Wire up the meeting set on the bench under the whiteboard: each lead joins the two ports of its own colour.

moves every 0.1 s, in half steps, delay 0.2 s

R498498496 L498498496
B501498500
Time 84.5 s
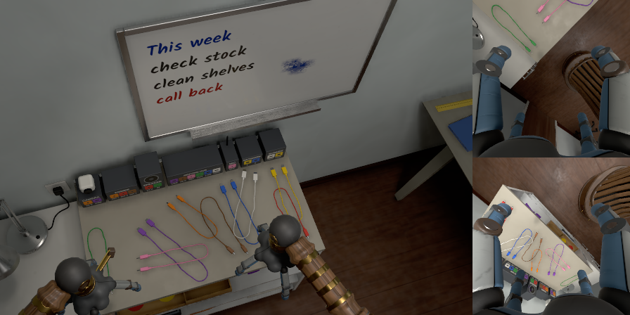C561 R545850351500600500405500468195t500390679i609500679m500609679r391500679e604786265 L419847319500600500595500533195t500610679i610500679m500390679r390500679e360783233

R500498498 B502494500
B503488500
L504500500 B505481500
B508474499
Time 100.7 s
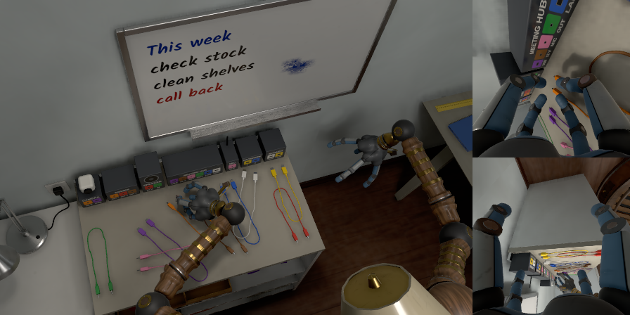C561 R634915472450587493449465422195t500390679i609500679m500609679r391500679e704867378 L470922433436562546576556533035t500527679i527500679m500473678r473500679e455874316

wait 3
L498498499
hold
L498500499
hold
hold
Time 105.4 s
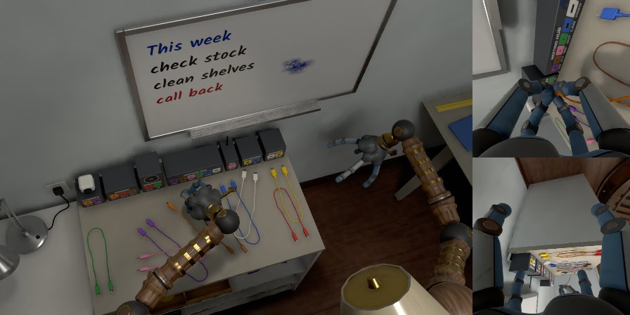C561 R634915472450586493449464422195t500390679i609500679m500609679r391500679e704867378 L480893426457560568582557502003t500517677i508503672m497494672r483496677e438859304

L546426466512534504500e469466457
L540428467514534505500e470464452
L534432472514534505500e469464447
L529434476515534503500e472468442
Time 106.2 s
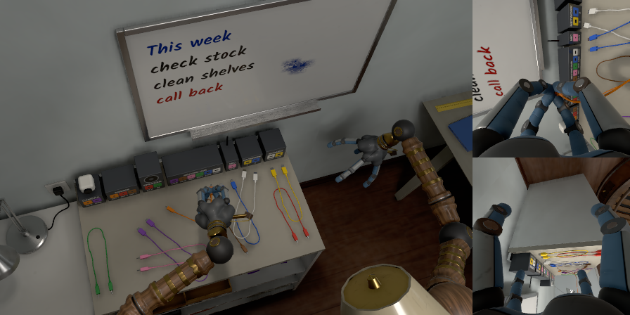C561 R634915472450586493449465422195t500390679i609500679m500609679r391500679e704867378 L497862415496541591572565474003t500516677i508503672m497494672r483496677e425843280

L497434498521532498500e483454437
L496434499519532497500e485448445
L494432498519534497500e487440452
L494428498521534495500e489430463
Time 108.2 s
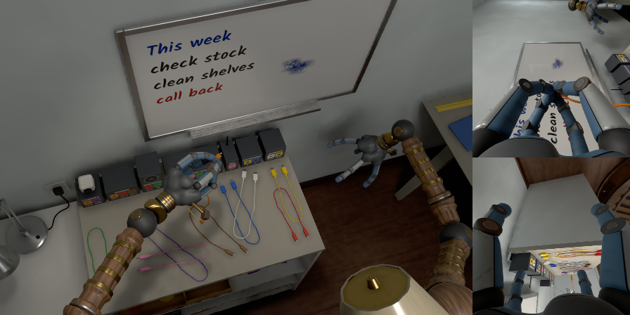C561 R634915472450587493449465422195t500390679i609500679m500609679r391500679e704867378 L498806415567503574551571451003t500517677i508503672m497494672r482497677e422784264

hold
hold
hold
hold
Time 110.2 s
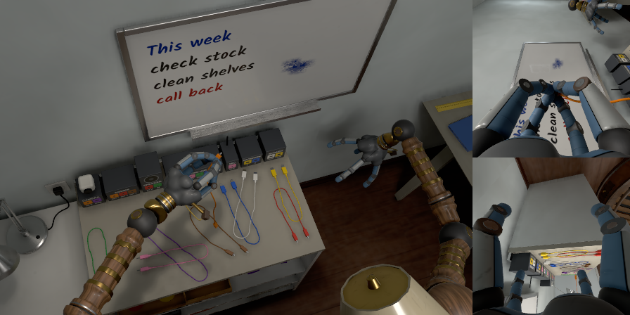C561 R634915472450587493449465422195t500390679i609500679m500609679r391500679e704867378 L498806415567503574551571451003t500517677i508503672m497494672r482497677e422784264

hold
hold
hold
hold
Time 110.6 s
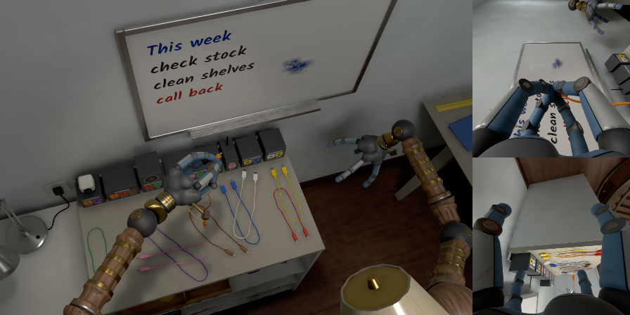C561 R634915472450587493449465422195t500390679i609500679m500609679r391500679e704867378 L498806415567503574551571451003t500517677i508503672m497494672r482497677e422784264

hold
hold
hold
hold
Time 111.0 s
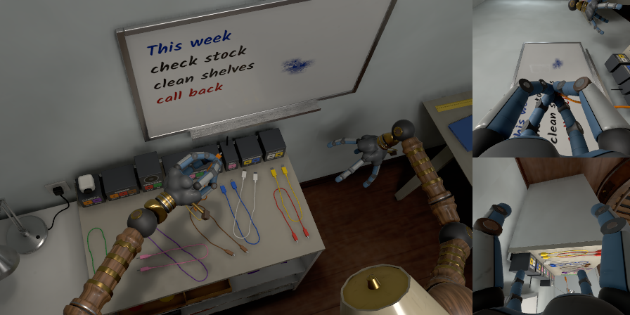C561 R634915472450587493449465422195t500390679i609500679m500609679r391500679e704867378 L498806415567503574551571451003t500517677i508503672m497494672r482497677e422784264

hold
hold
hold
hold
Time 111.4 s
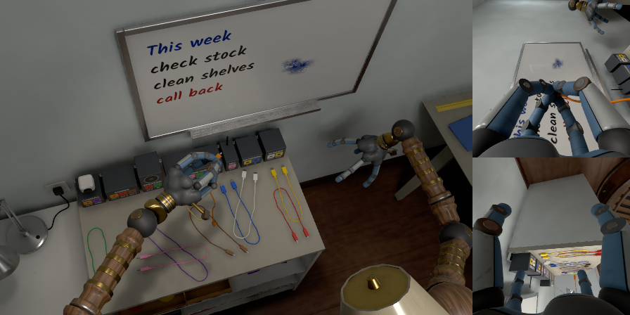C561 R634915472450587493449465422195t500390679i609500679m500609679r391500679e704867378 L498806415567503574551571451003t500517677i508503672m497494672r482497677e422784264

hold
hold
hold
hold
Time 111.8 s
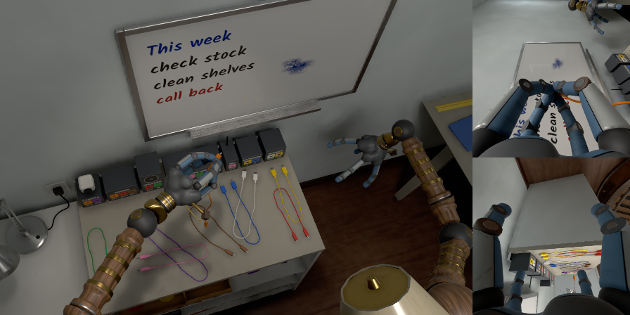C561 R634915472450587493449465422195t500390679i609500679m500609679r391500679e704867378 L498806415567503574551571451003t500517677i508503672m497494672r482497677e422784264

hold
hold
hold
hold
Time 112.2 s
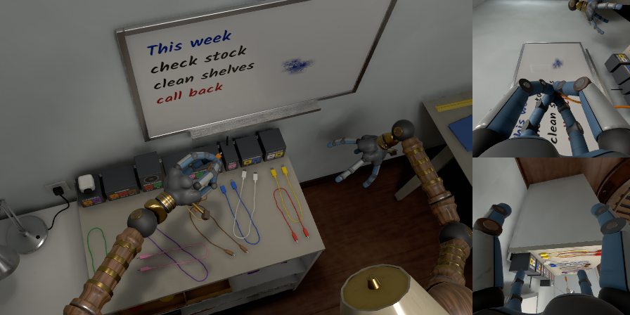C561 R634915472450587493449465422195t500390679i609500679m500609679r391500679e704867378 L498806415567503574551571451003t500517677i508503672m497494672r482497677e422784264

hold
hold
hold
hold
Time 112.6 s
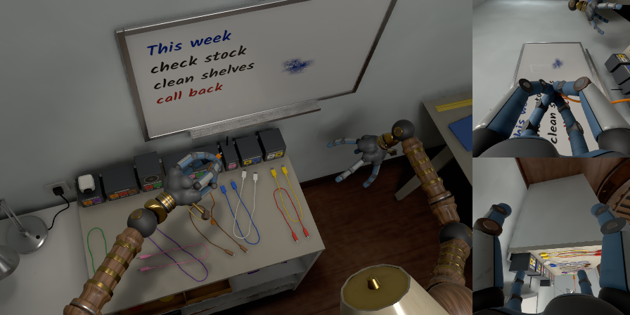C561 R634915472450587493449465422195t500390679i609500679m500609679r391500679e704867378 L498806415567503574551571451003t500517677i508503672m497494672r482497677e422784264

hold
Lr520512487
hold
hold
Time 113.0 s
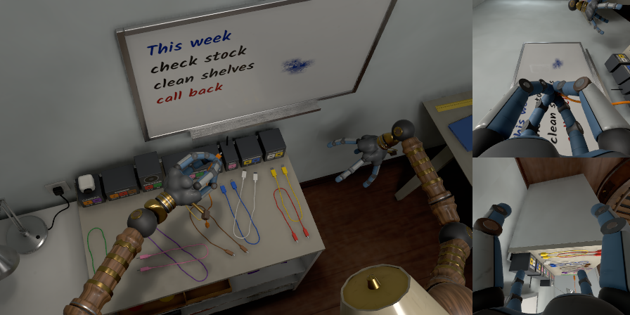C561 R634915472450587493449465422195t500390679i609500679m500609679r391500679e704867378 L498806415567503574551571451003t500517677i508503672m497494672r482497677e422784264

hold
hold
hold
hold
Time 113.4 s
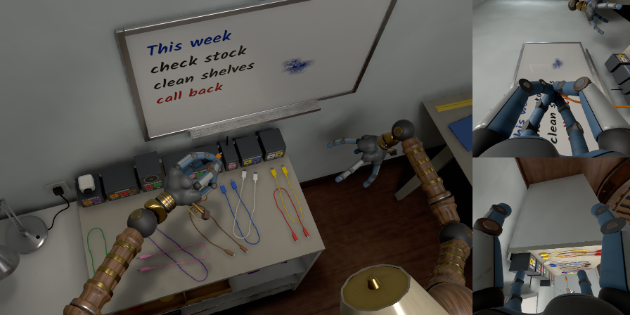C561 R634915472450587493449465422195t500390679i609500679m500609679r391500679e704867378 L498806415567503574551571451003t500517677i508503672m497494672r482497677e422784264

hold
hold
hold
hold
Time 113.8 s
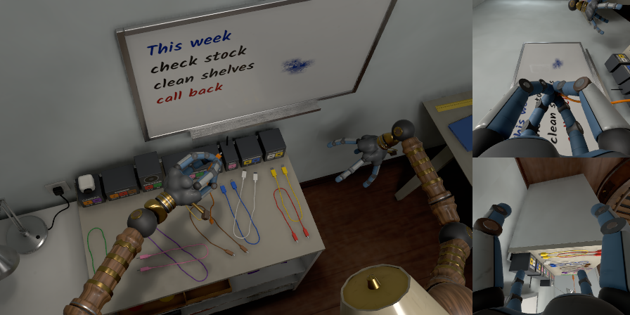C561 R634915472450587493449465422195t500390679i609500679m500609679r391500679e704867378 L498806415567503574551571451003t500517677i508503672m497494672r482497677e422784264

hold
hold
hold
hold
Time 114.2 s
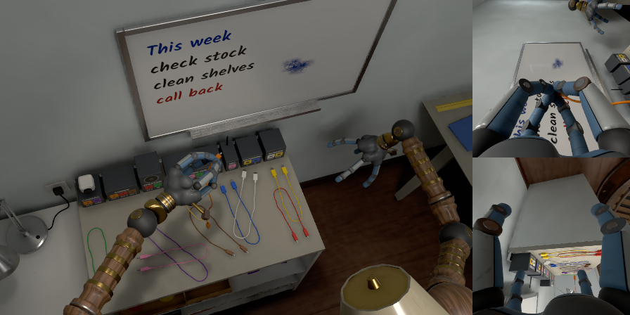C561 R634915472450587493449465422195t500390679i609500679m500609679r391500679e704867378 L498806415567503574551571451003t500517677i508503672m497494672r482497677e422784264

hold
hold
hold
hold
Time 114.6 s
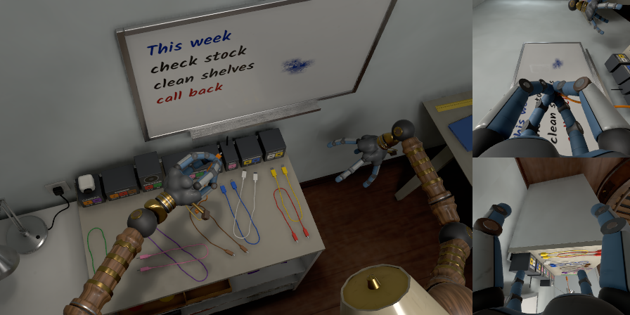C561 R634915472450587493449465422195t500390679i609500679m500609679r391500679e704867378 L498806415567503574551571451003t500517677i508503672m497494672r482497677e422784264

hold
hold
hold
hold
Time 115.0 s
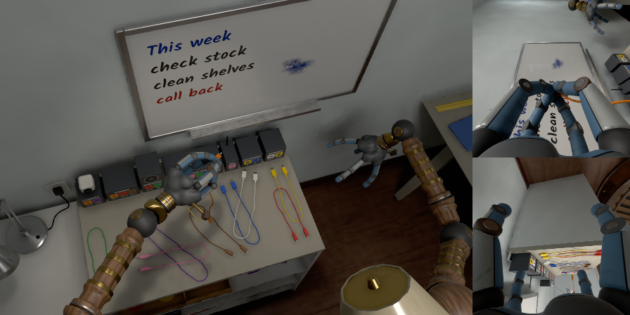C561 R634915472450587493449465422195t500390679i609500679m500609679r391500679e704867378 L498806415567503574551571451003t500517677i508503672m497494672r482497677e422784264

L477498498
L450498499e501496498
L432498499e502492497
L422500499e504484501
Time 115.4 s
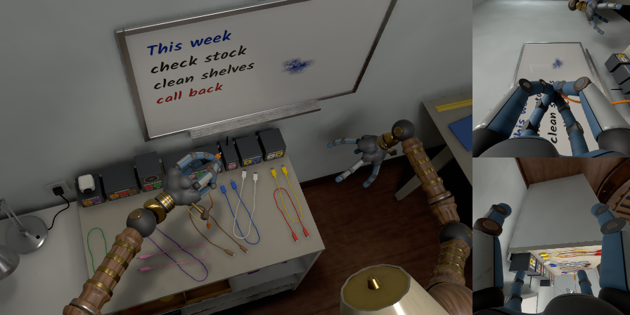C561 R634915472450587493449465422195t500390679i609500679m500609679r391500679e704867378 L494806415567504574551571451003t500517677i508503672m497494672r482497677e422783262

L412498500
L406496502
L401498502
L400498501t500485491i489497493m503511493r523512485
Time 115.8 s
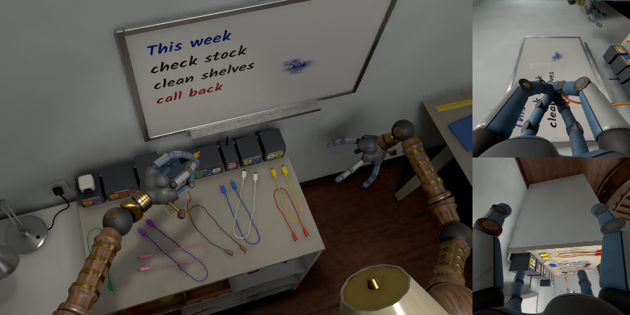C561 R634915472450587493449465422195t500390679i609500679m500609679r391500679e704867378 L475806415567504574551571451003t500517677i508503672m497494672r482497677e423779261

L400500501t500483490i486497491m503513491r526512483
L398502502t500481488i484496489m503516488r529511480
L398506502t500482489
L401510502t500484491
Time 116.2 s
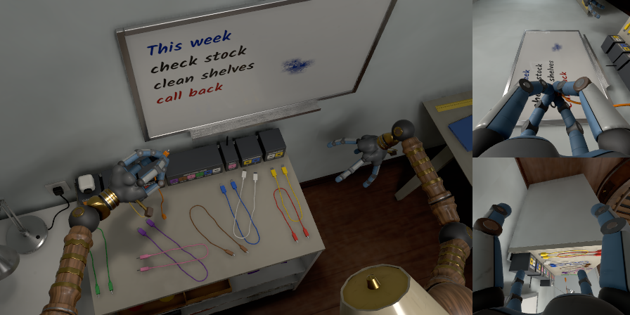C561 R634915472450587494449465422195t500390679i609500679m500609679r391500679e704867378 L452806416567504574551571450003t500517677i508504672m497494672r482497677e423780264

L407516501t500484490r528512480
L412522500e495528543
L427526493
L444530483
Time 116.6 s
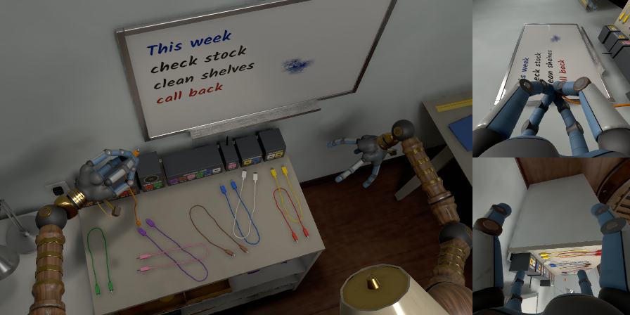C561 R634915472450587494449465422195t500390679i609500679m500609679r391500679e704867378 L428811416567504574551571450003t500517677i507504672m497495671r483497677e422785270

L465536466t500486492i487496492m503513492r525512483
L482540449t500488493i490496493m503510493r522512485
L494548432t500490494i493496495m503507495r520512487
L502552423t500487493
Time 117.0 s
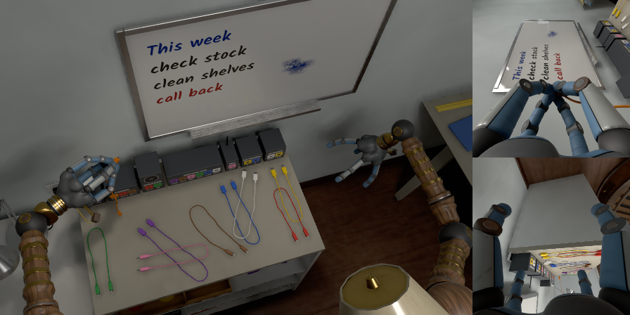C561 R634915472450587493449465422195t500390679i609500679m500609679r391500679e704867378 L418818411567503574551571451003t500517677i508504672m497495671r482497677e420791268

L506556419t500485491i491496494m503509494r521511486
L507558417t500483490i488496492m503512492r524511484e501522442
L507558417t500481488i485496490m503514490r527511481e503520446
L506560419i484496489m503515489r528511480e505524447
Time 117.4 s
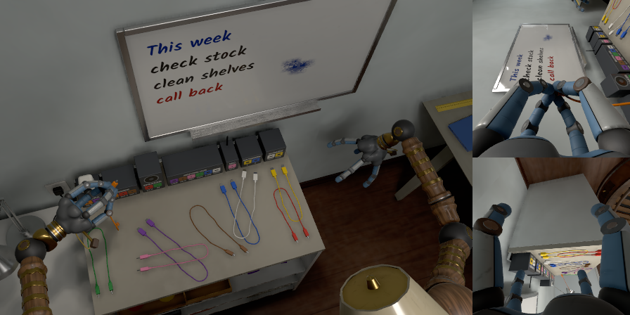C561 R634915472450587493449465422195t500390679i609500679m500609679r391500679e704867378 L418830394567503575551571451003t500517677i508504672m497495671r482498677e420796252

L502566423499498502500t500483490e506528450
L499572428497494505500t500484490e508522450
L491578440494488505500t500486491i487496491m503512491r525512483e509518455
L483582454490482508500t500484490i486496490m503514490r526512482e511516456
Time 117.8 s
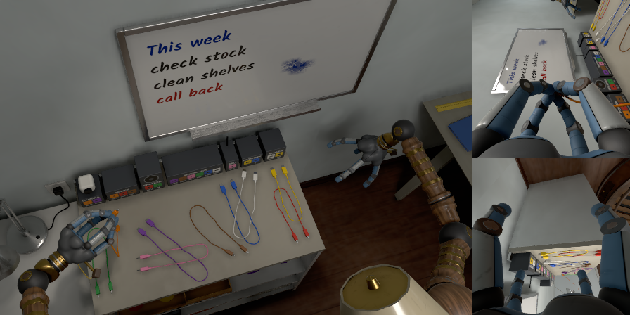C561 R634915472450587493449465422195t500390679i609500679m500609679r391500679e704867378 L418847375564505576552571452003t500517677i507504671m497495671r483498677e422801239

L479584471486476510500t500486492i488496492m503511492r524512484e510514461
L473578486483472510500t500484490i486496490m503514490r527512481e509508470
L471572499481470509500t500482489i484496489m503515489r528512480e507504480
L471566509481468509500e503498492
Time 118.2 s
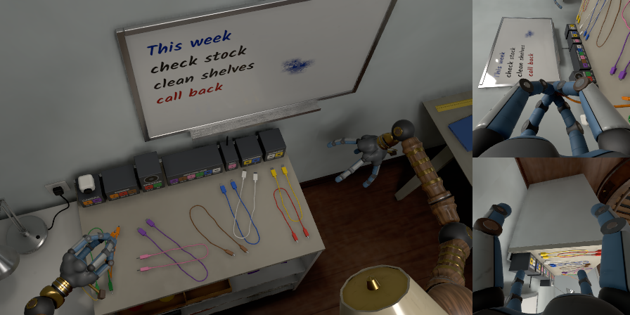C561 R634915472450587494449465422195t500390679i609500679m500609679r391500679e704867378 L413866368549516586556570455003t500517677i507504672m497495671r483498677e425804229

L470558518483468507500t500483490r528512481
L468556524481468506500
L469552530481468506500
L469552534481468506500
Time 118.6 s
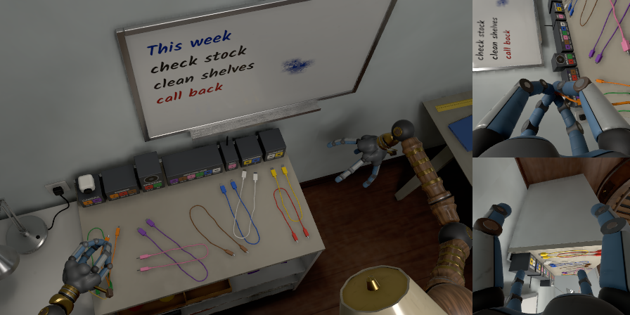C561 R634915472450587493449465422195t500390679i609500679m500609679r391500679e704867379 L404882372527530592563567460003t500517677i507504671m497495671r483498677e425806228

L467552540481468503500
L466550545480468501500
L466550549480468501500
L465552554480466501500
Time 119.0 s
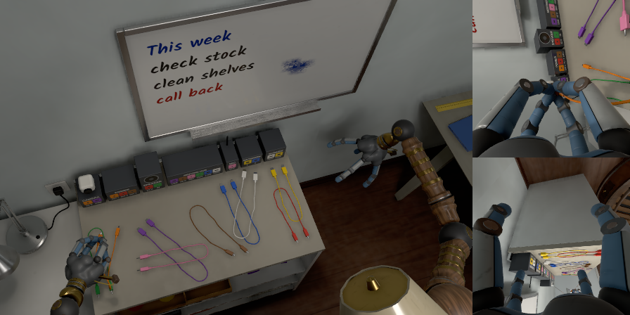C561 R634915472450587494449465422195t500390679i609500679m500609679r391500679e704867379 L396895381505543590570563466003t500517677i507504671m497495671r483498677e423808234

L465554561481468499500
L463556567481470499500
L465556568484472499500
L469552566487474498500
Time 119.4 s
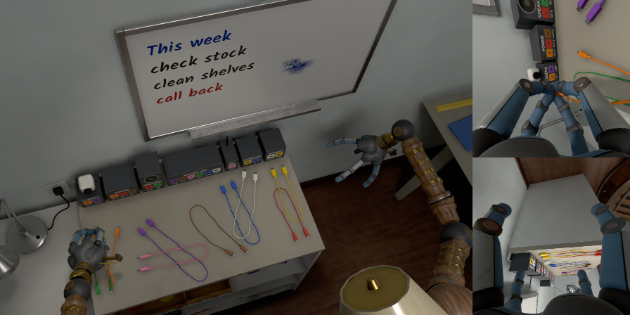C561 R634915472450587493449465422195t500390679i609500679m500609679r391500679e704867379 L388907392487554583577559474003t500517677i507504671m497495671r483498677e420813251

L473544559490480498500
L479538551493486500500
L485526539
L492518529497496500500
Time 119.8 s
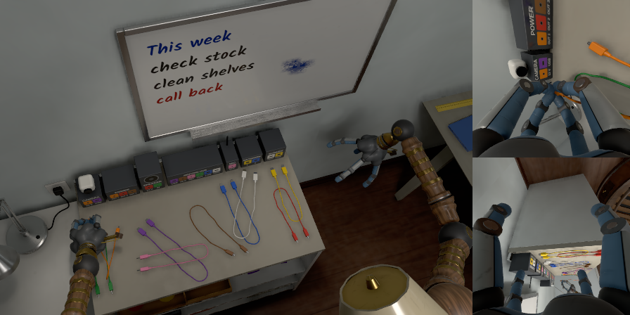C561 R634915472450587493449465422195t500390679i609500679m500609679r391500679e704867379 L379920407475562574581555481003t500517677i507504671m497495671r483498677e419819269

L495510518t500485491i488496492m503512492r525512483
L498504510500498500500t500488493i491496495m503508495r520511487
L500502503t500489494i493496496m503507496r519511488
L502498501t500486492
